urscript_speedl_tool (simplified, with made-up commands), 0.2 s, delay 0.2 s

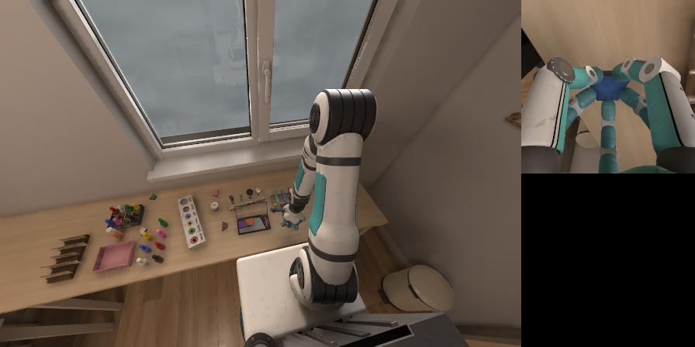R 155 843 371, 1 100 0, 84 -1 54, 31, tips 0 -23 145, 22 -10 145, 13 18 145, -14 20 145, -22 -7 145. Base. Camera 908, 0 77 63, 100 0 0

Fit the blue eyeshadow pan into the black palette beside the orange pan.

speedl(in_tool([0.123, -0.067, 0.004, -0.02, -0.03, -1.63]), a=5)
rq_move(229)
set_thumb([0.000, 0.000, 0.000])
set_index([0.000, 0.000, 0.000])
set_middle([0.000, 0.000, 0.000])
set_ring([0.000, 0.000, 0.000])
set_little([0.000, 0.000, 0.000])
set_base([0.000, 0.000, 0.00])
